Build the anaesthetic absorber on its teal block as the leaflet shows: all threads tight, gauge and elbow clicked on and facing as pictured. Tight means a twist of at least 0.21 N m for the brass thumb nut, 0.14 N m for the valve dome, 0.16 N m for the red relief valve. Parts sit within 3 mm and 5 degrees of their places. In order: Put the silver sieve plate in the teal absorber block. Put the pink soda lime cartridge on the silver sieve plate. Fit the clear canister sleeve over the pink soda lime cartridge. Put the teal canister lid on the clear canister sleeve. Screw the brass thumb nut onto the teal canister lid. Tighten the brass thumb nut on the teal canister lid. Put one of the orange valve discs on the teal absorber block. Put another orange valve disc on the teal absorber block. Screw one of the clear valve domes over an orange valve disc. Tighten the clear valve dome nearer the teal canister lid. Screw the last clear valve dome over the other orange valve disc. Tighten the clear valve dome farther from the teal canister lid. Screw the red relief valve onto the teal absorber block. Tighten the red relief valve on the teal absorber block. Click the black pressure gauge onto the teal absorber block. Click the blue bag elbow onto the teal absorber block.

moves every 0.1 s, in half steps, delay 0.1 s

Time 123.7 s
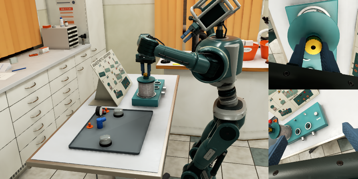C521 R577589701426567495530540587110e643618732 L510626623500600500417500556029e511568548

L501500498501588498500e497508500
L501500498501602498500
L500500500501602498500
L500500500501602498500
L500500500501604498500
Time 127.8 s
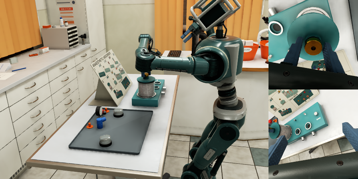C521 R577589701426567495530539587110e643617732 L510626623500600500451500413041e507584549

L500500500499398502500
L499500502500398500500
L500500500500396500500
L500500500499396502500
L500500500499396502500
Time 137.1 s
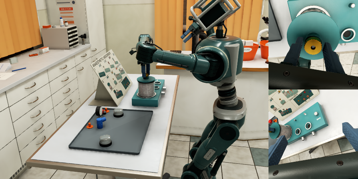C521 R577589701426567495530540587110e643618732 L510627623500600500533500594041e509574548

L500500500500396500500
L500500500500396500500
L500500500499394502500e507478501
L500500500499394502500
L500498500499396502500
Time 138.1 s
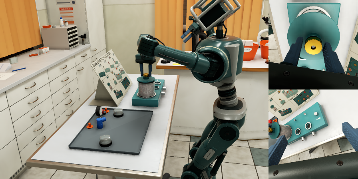C521 R577589701426567495530540587110e643618732 L510627623500600500409500542041e511568548

hold
hold
hold
hold
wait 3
L501500498500542500500
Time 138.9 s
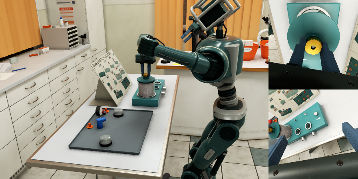C521 R577589701426567495530540587110e643618732 L510627623500600500409500542029e511568548

L501500498501586498500
L500500500501602498500
L500500500501602498500
L500500500501602498500
L500500500501602498500e497510500
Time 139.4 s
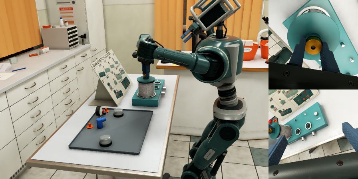C521 R577589701426567495530540587110e643618732 L510627623500600500467500595029e510573548

L500500500500602497500
L500500500500602497500
L500500500500602497500
L500500500501604498500
L500500500501604498500
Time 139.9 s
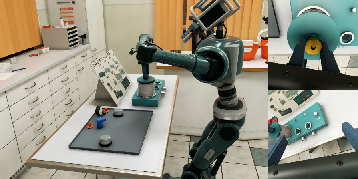C521 R577589701426567495530540587110e643618732 L510627623500600500560500580029e509576548

L502500501501602498500
L502500501501602496500
L502500501501602496500e498508499
L502500501503602497500
L502500501503602497500
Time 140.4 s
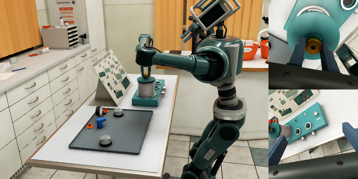C521 R577589701426567495530540587110e643618732 L510627623499600500599501487029e508579548

L502500501500592497500
L502500501500578497500
L502500501500566497500
L502500501500556497500
L503500500500546497500
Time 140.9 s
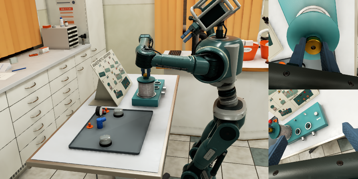C521 R577589701426567495530539587110e643618732 L510627623499600500567501426029e508582549

L503500500500536497500
L503500500500522497500
hold
hold
L502500501498504499512
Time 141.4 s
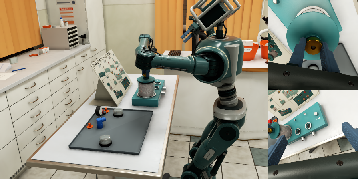C521 R577589701426567495530540587110e643618732 L510627623500600500555500417029e508583549

hold
hold
hold
hold
hold
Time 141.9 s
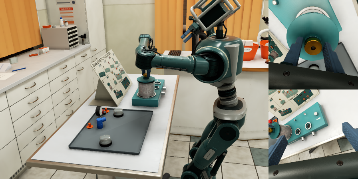C521 R577589701426567495530540587110e643618732 L510627623500600500554499416041e508583549

L497474495
L492452491502498501500
L484458485504486498500
L475478477508474496500e505492465
L468496469509468495500e506500451
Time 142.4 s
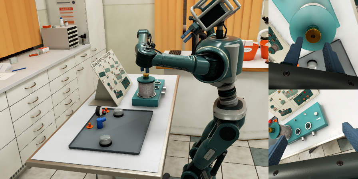C521 R577589701426567495530540587110e643618732 L507619620502600503562501421041e508580545

L465506464510464498491
L462512464510464498500
L461514463509466495500
L461514463509464495500
L461514463511464496500
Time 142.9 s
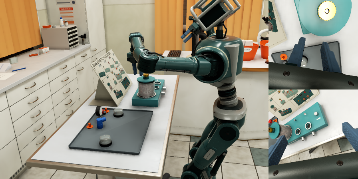C521 R577589701426567495530540587110e643618732 L496622610503599513585504447032e511583531

L461514463510466498500
L462514461508466496500
L461514463511464496500
L461512463511464496500
L461514463508464496500
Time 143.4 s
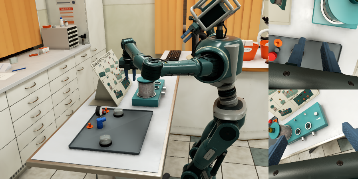C521 R577589701426567495530540587110e643618732 L485625600501597524598505478032e515588519

L459514464508464496500
L461514463511464496500
L459512462511466496500
L459512462510466498500
L459514462508464499500
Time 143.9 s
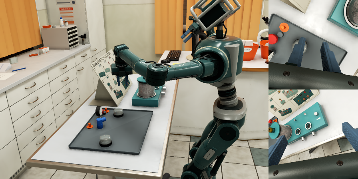C521 R577589701426567495530540587110e643618732 L474629589495594533599501512032e519591511

L457514460507464503500
L456512462509464508500
L456514462508464509500
L457514460507466508500e518502478
L457512460507466508500e516500480
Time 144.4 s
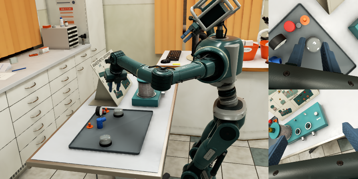C521 R577589701426567495530540587110e643618732 L462633579479591536589503545032e524593504

L456512459508464509500e515504481
L456514459508464509500e517504483
L457514458507464508500
L456512459507464508500
L457512458508464509500
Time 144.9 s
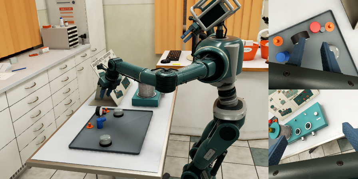C521 R577589701426567495530540587110e643618732 L449636566458586531566505575032e527594500

L457512458508466509500
L457512458507466508500
L457514458507464508500
L459514459508464509500
L462516459508464509500
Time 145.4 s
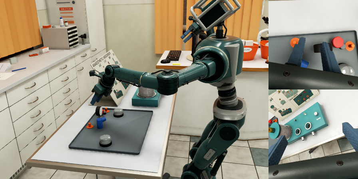C521 R577589701426567495530540587110e643618732 L437640555443580521537502593032e529596499

L468524464507466508500
L470542470505474507500
L475560474503482505500
L485560483
L497548495
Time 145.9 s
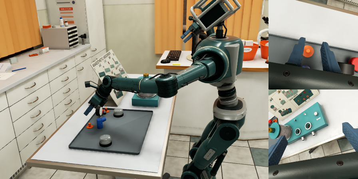C521 R577589701426567495530540587110e643618732 L431653548437577513520500598032e528600500

L500528500
hold
hold
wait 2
L501506498499500494500
L504516498498500490500
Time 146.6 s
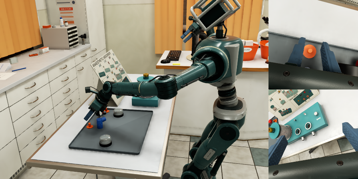C521 R577589701426567495530540587110e643618732 L431656548438577513520500598032e527601501

L503526500498500493500
L502532501498500496500
L500532500
L501528498e497498503
Le500494500
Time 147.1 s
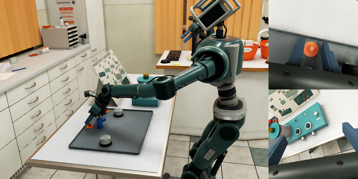C521 R577589701426567495530539587110e643618732 L431664548441580512520500598032e525602503

L500502500
hold
hold
L500500500500500500468
hold
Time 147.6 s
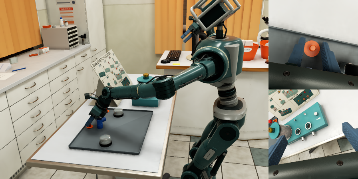C521 R577589701426567495530540587110e643617732 L431664548441580512520500598024e525602503

hold
hold
hold
hold
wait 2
L500476500
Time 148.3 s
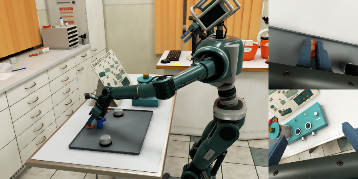C521 R577589701426567495530540587110e643618732 L431664548441580512520500598010e525602503

L499448502
L504420508
L513408516
L526406531500502500500
L536416545500504500500
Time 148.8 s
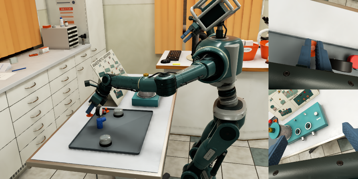C521 R577589701426567495530540587110e643618732 L435641553441580512521500598010e527597500

L545432559501506498500
L553446571501508498500
L559456576500508500500
L562460579500506500500
L562462579500506500500e485480519
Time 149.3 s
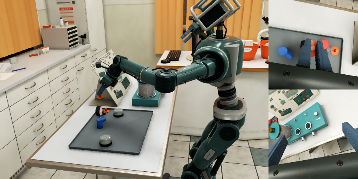C521 R577589701426567495530540587110e643617732 L449628570442580516527500596010e526593502

L561464580500508500500
L561464577501508498500
L562466579501508498500
L564466580500508500500
L565470578498508499500
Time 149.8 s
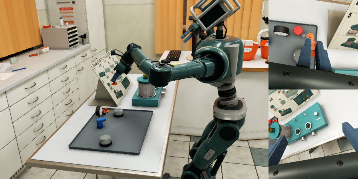C521 R577589701426567495530539587110e643617732 L467618592443580520534500594010e520589510

L565472578500510500500
L568474578500510500500e474474551
L568478578501508498500e475470560
L571482578501506498500
L572486579500506500500
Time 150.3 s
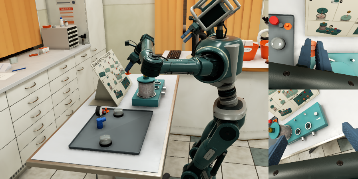C521 R577589701426567495530539587110e643618732 L486612613445580525541500591010e512582526

L574490578500508500500
L575496576500508500500
L576500574500508500500
L576508572500508500500
L576518572500508500500e498488588
